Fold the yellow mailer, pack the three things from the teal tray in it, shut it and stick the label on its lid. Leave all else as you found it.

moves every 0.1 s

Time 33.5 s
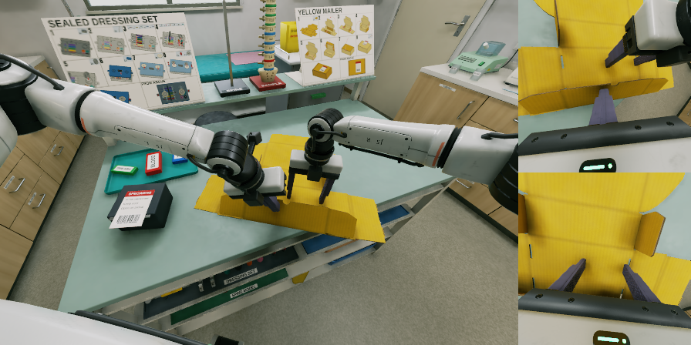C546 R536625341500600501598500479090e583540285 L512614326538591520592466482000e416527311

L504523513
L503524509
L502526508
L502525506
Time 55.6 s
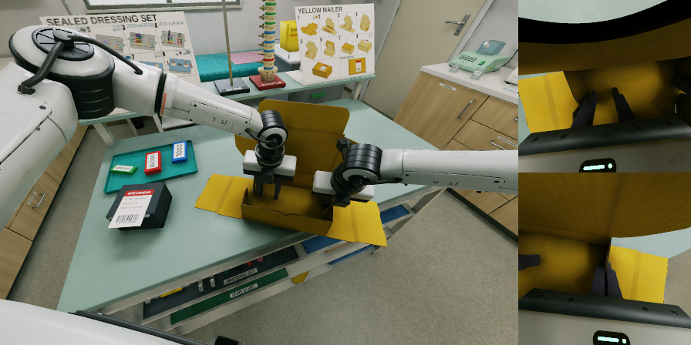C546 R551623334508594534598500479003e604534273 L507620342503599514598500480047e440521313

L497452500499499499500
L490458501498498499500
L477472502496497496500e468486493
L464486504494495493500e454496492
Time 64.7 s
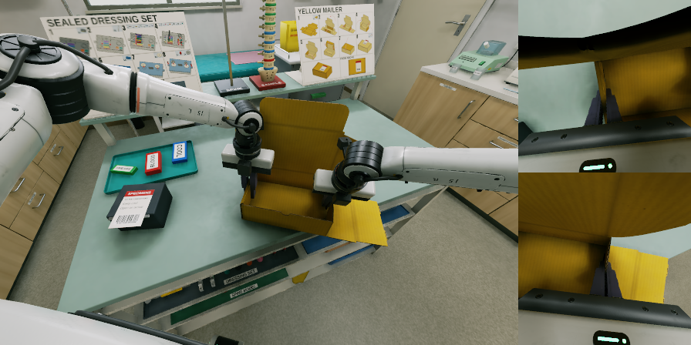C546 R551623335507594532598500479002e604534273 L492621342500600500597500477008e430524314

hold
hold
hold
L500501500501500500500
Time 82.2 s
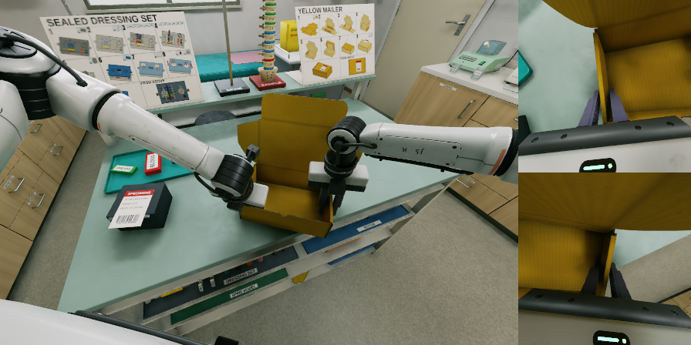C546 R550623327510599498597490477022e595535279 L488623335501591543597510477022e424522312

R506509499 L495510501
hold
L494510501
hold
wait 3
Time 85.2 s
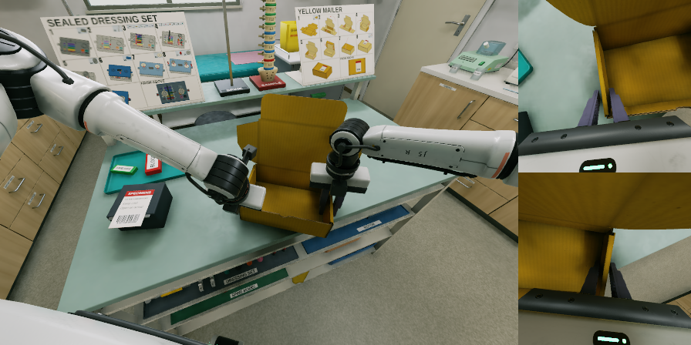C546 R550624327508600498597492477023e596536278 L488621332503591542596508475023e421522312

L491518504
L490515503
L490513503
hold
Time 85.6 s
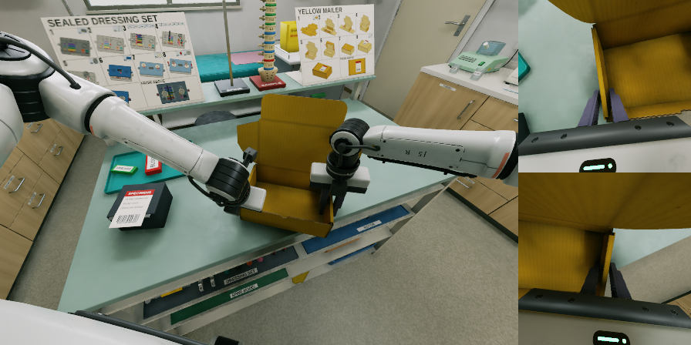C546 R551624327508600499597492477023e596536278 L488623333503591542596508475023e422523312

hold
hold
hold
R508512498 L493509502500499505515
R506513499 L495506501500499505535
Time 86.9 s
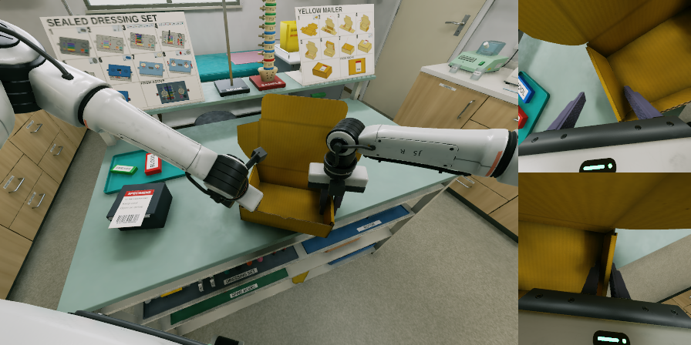C546 R551624327511599498597489476021e595536279 L486618339500586551580531448094e423519311

L504491515508523515500e506498501
L507490514508524516500e509498501
L509491511507523517500e515492501
L511491509506523518500e521488500
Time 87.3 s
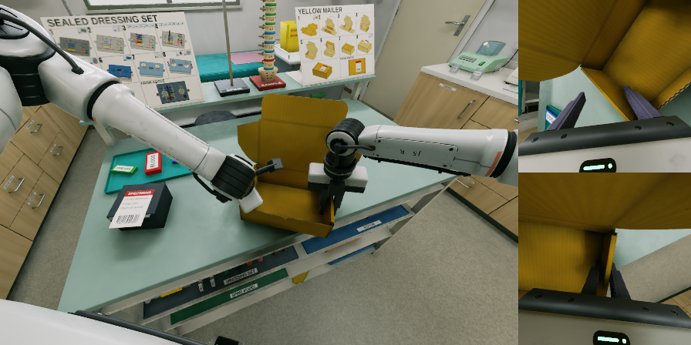C546 R551624327511599498596489476021e595536279 L489613343500580560547553430094e427517311

L511492506505522519500e521491500
L510494504504520518500e516498501
L509496503502517516500e515498500
L507498502501515515500e516494499
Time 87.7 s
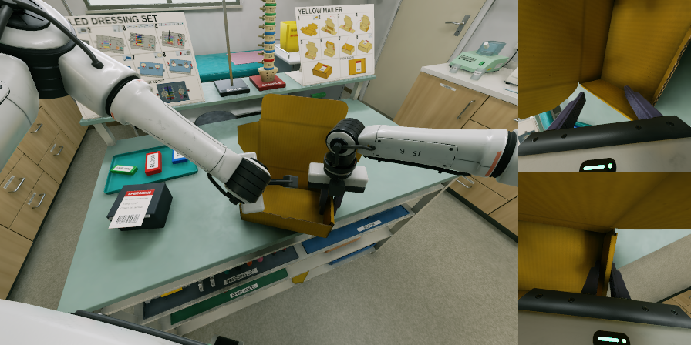C546 R551624327511599498596489476021e595536279 L494611344498577564511564424094e435514312

L505499502500512512500
L503500502500508509500
hold
L499500502
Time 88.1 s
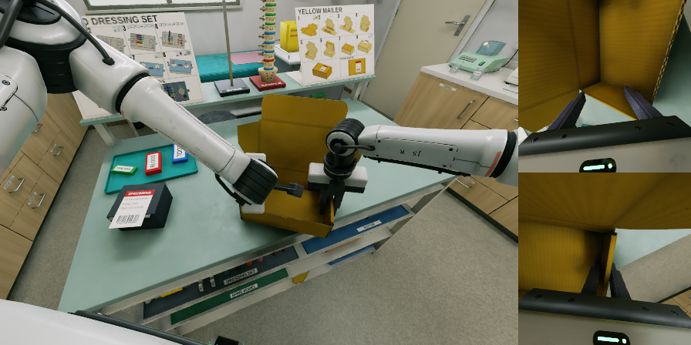C546 R550624327511599498596489476021e595536279 L495610344497576564496564424093e439513311

L498501502500500501500
hold
hold
L498501502
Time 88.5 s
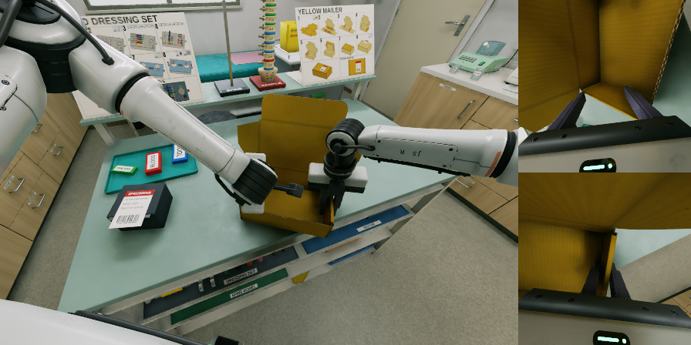C546 R551624327511599498596489476021e595536279 L495610344497576565496564424094e439513311

L497502503
L497503505
L497506507
L497509507
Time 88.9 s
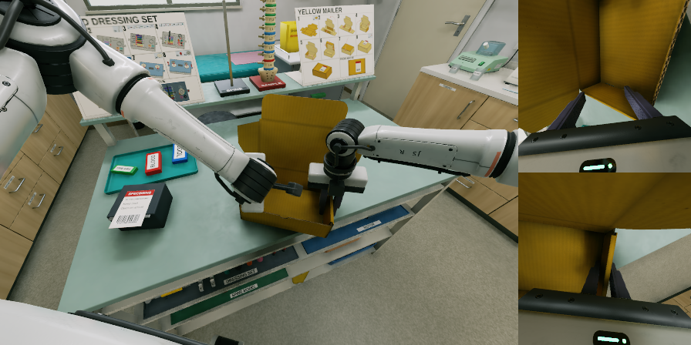C546 R550624327511599498596489476021e595536279 L495611345497577564496564423093e439513311

L496511506
L496511505
L496512504
L496515503
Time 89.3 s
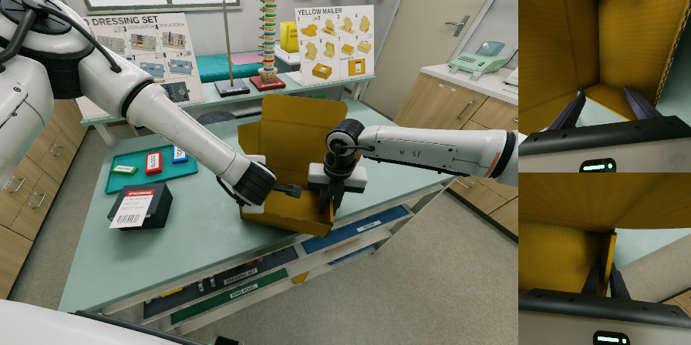C546 R550624328511599498596489475021e595536280 L495613346497576565496565424093e440515312

L496518503
L496518503
L496518503
hold
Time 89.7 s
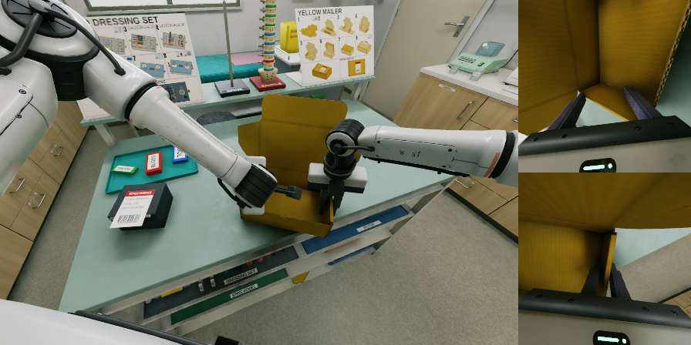C546 R551624328511599499596489475021e595536280 L495613347497575566496566425093e440515313

hold
hold
hold
hold
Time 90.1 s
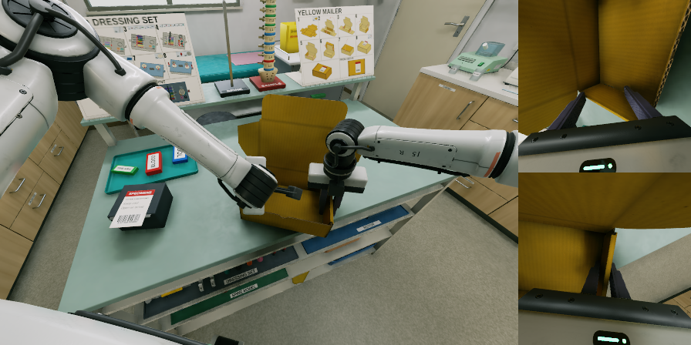C546 R551624328511599499596489475021e595536280 L495613347497575566496566425093e441515313

hold
hold
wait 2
L496516503497500500500
L497514502497500499500
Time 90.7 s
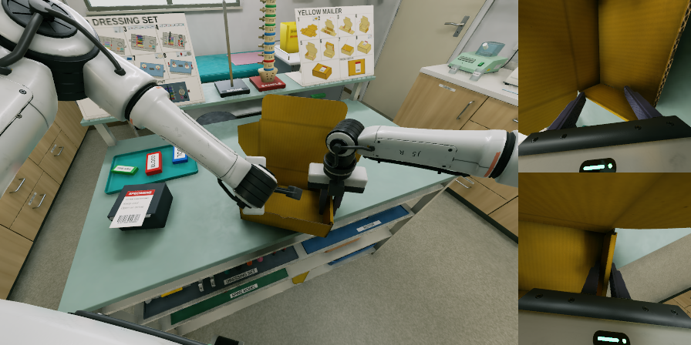C546 R550624328511599499596489475021e595536280 L495613347497575566496566425093e440515313

L498511502497500498500
L499509501496500498500
L499507501
L499507500497500500500
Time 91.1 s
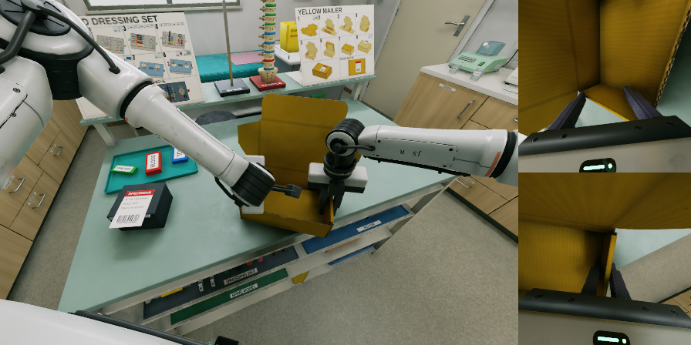C546 R550624328511599498596489476021e595536279 L496613346499576566497565424093e439515312

L498507501498500501500
L497507501498500503500
L497507501499500504500
L496507501499500504500
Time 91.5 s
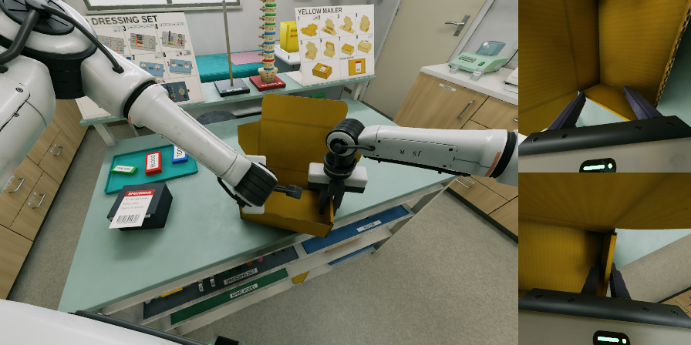C546 R550624328511599498596489476021e595536279 L495613346496575566495566425093e441515312

L496507501499500504500
L495507501499500504497
L494508501500500505509
L493508501500500506500
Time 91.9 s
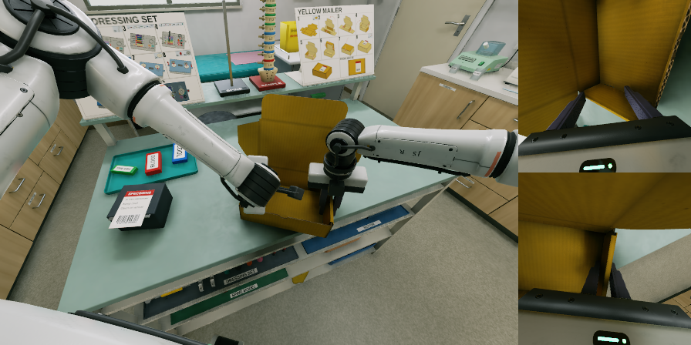C546 R550624328511599498596489476021e595536279 L495613346495575566494566425094e442515312

L493509502500500506500
L492511502
L492513502500500505500
L492515502
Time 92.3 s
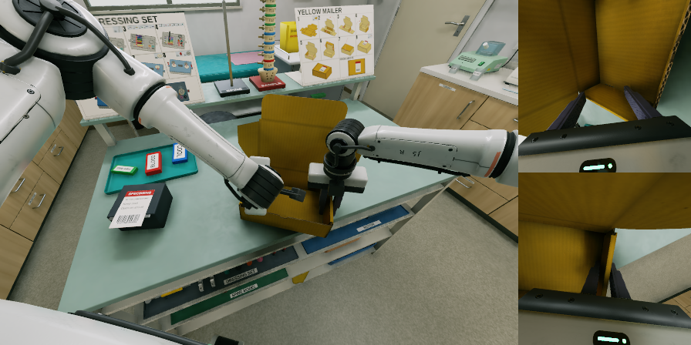C546 R550624328511599498596489476021e595536279 L496613346493574567492566425092e444515312

L492517502
L491518502
L491518502
hold
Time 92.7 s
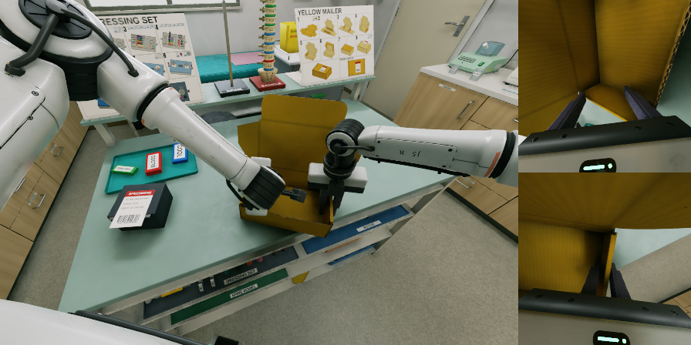C546 R550624328511599499596489476021e595536280 L496613347492574567492566426092e444515312

hold
hold
hold
hold
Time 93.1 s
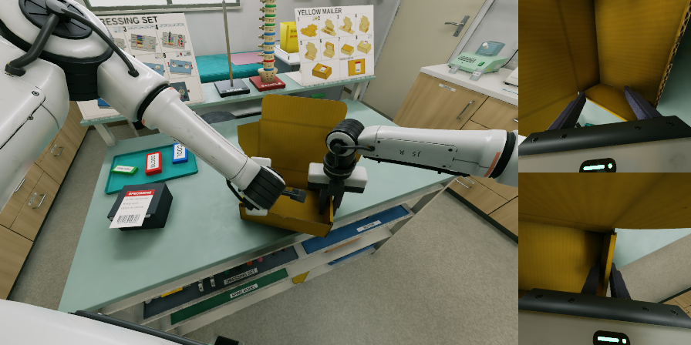C546 R550624328511599499596489476021e595536280 L496613347492574567492566426092e445515312

hold
L493514501498500502500
L495510501498500500500
L498505500497500498500
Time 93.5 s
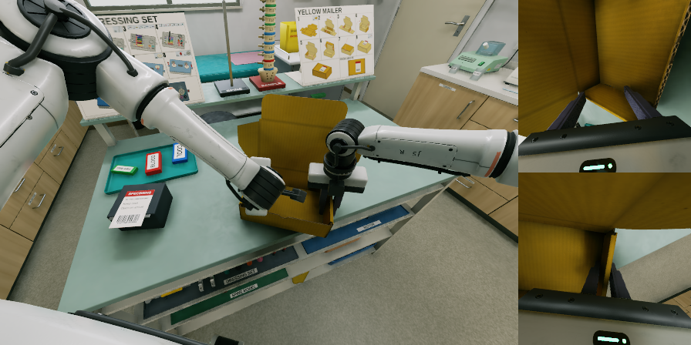C546 R550624328511599498596489476021e595536279 L496613346493574567492566426092e444515312

L500499498496500495500
L501497497496500491500
L503495498497500488500
L503496499497500489500
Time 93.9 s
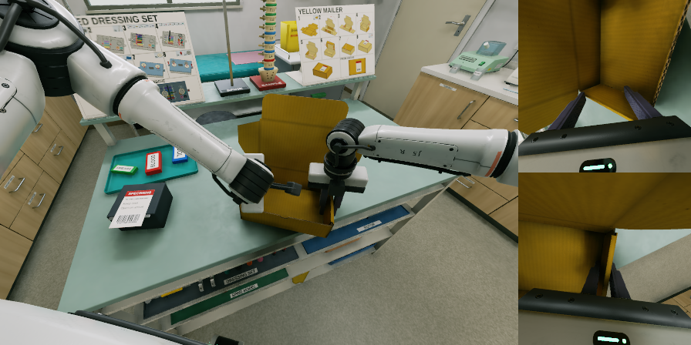C546 R551624327511599498596489476021e595536279 L496611345502577564500564423093e436514311

L502498500497500492500
L501500500498500495500
L501501501
hold
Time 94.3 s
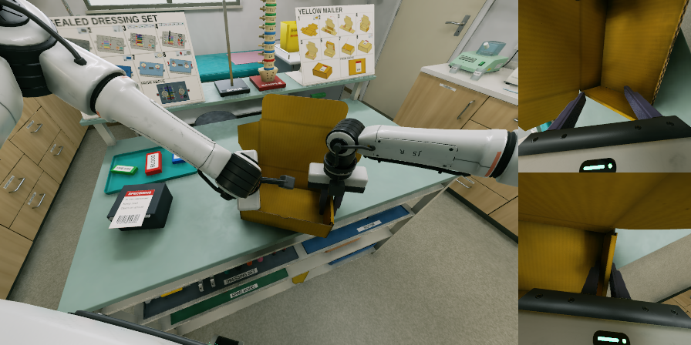C546 R551624327511599498596489476021e595536279 L497610344509578562505561421093e431514311

hold
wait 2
L501503502
L501504503
hold
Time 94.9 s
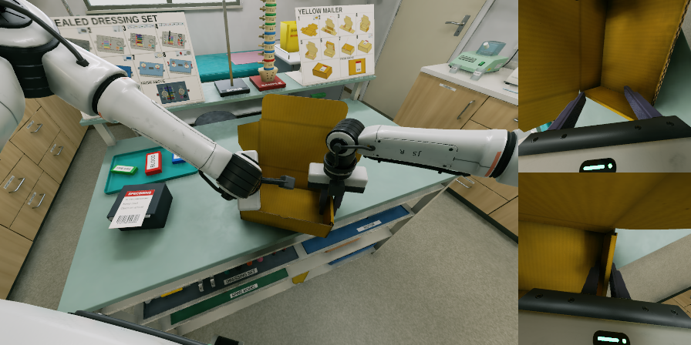C546 R551624327511599498596489476021e595536279 L497611345508578562505561421093e431514311

hold
L505501500499500497500
L510501500498500493483
L515502499497500488500
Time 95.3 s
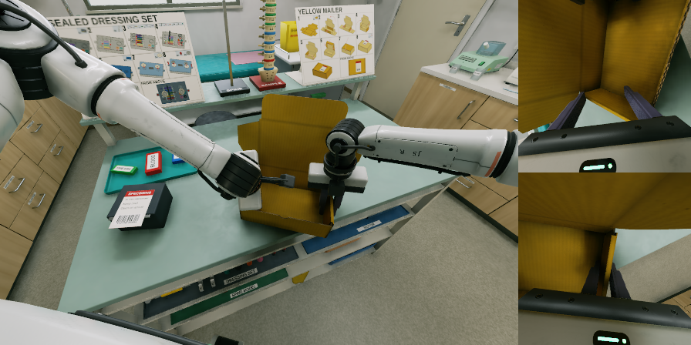C546 R550624327511599498596489476021e595536279 L499611344512579561508560420093e429515311

L517503499496500485500
L514506501496500487500
L510510504497501490500
L505513505499500493500
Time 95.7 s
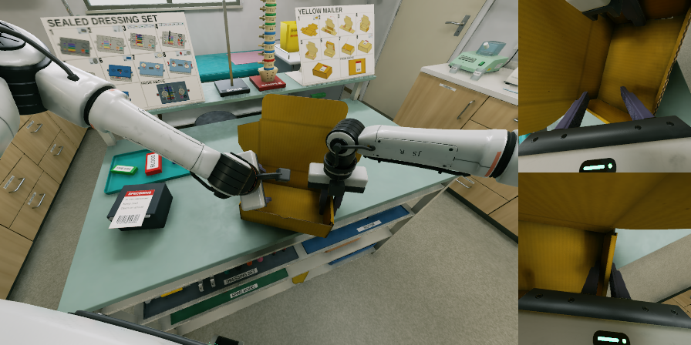C546 R551624327511599498596489476021e595536279 L505613344527578557519553417076e423521312

R503514499499500499517 L502515505499500496500
L502515504499500498500
R502512499500500498537 L501514504
R501506500503499497500 L501512503500500499500
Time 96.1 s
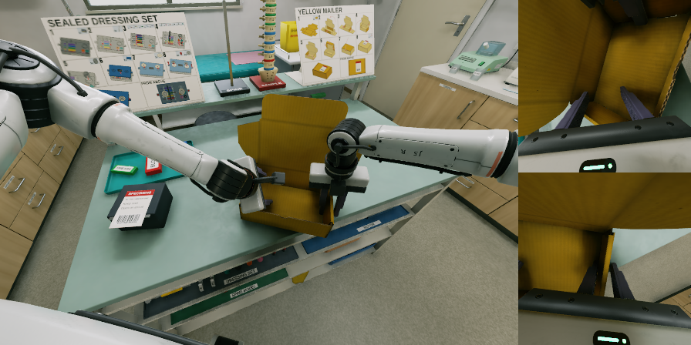C546 R552624327513599498596487475039e595536279 L505618346530577556521552417075e422525313

R493501502507498499537 L501513503
R491500501510495498500
R498498499513492495514
R504496498514489494500
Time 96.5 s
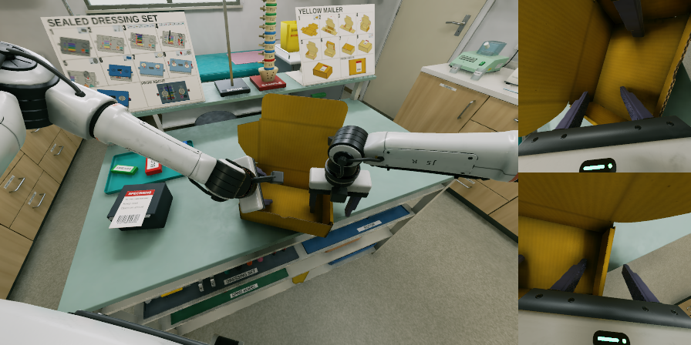C546 R552622327516598514597487480090e599532276 L505618346532577555521551417074e421525312

R506496500514486493503
R507494502512483491500
R506493503510480489500e501487497
R505492506507478487500
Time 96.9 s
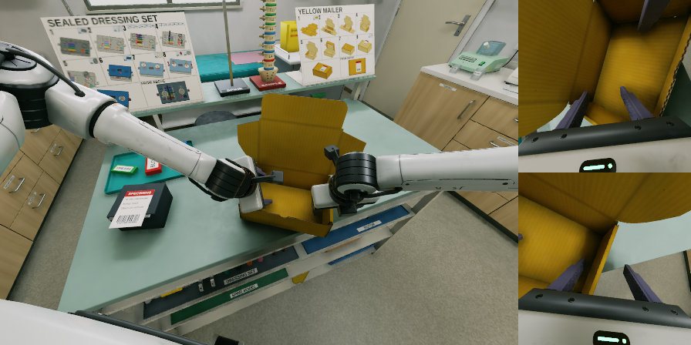C546 R554619327522590537597475502093e602527274 L505618346531577555521551416074e421525312

R502491507505477485500
R499490507503477484500
R495491507501477483500
R493492507499478482500
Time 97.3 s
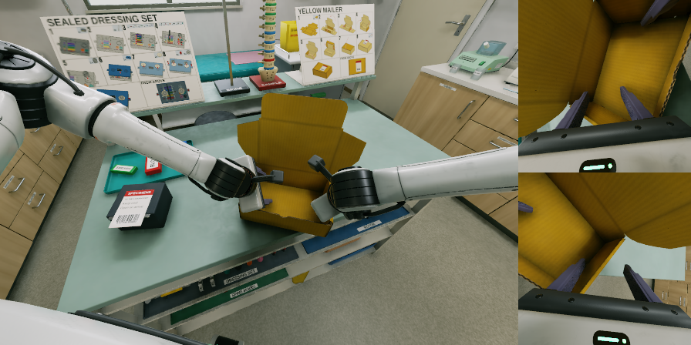C546 R554614330527582551582452533093e597521276 L505618346531577555521551416074e421525312

R492493506498479482500
R492494505496480483500
R492496504494482485500
R492497504494485486500
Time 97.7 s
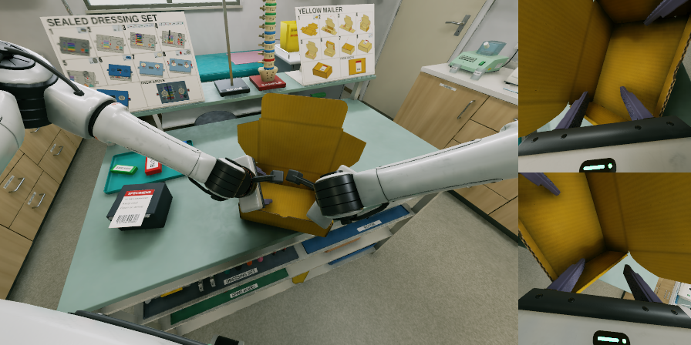C546 R550611331531577556553437557093e589516279 L505618346531577555521551416074e421525312

R494500503494487488500
R496501503495489491500
R498501503496493494500
R500501502498497497500
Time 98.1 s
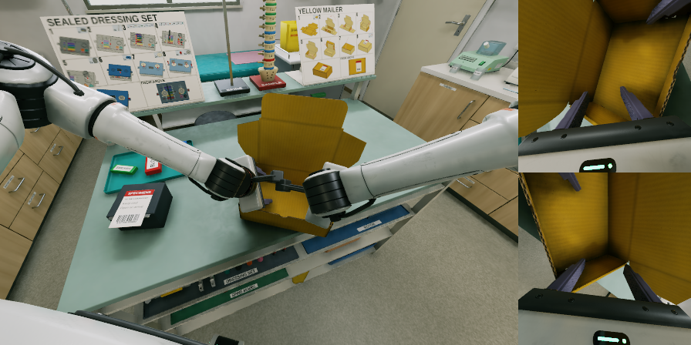C546 R547610332533576555533436569093e583514280 L505618346531577555521551416074e421525312

R500501501499499499500
R501502501
hold
hold
R502501500
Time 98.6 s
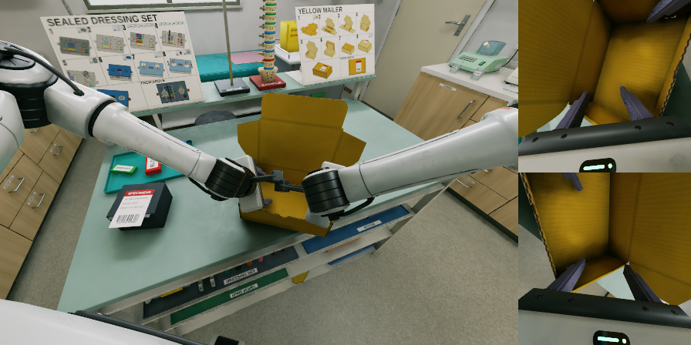C546 R547610332533576555532436570093e583514280 L505618346531577555521551416074e421525312

R502502500
R503504500
R504506502
R505508503
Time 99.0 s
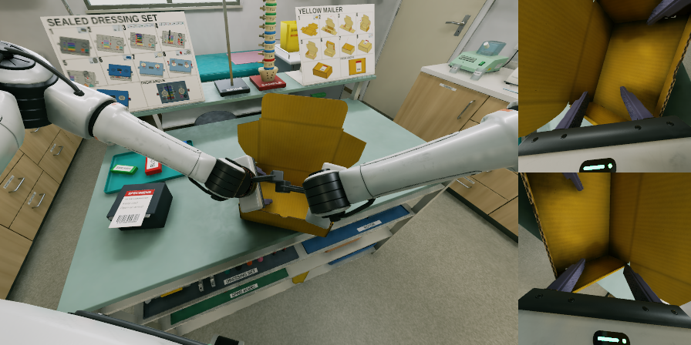C546 R547611332533577555532436569093e584514280 L505618346532577555521551416074e421525312

R505510504499500498500
R505511503
R505510501499500497500
R505511500499500497500
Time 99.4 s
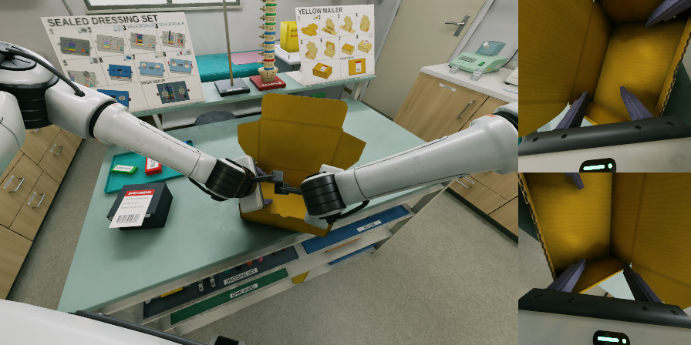C546 R548613333534576556531435569093e582516282 L505618346532577555522551417074e421525312

R505513500498500496500
R505516500498500496500
R506517500498500496500
R506518500498499496500
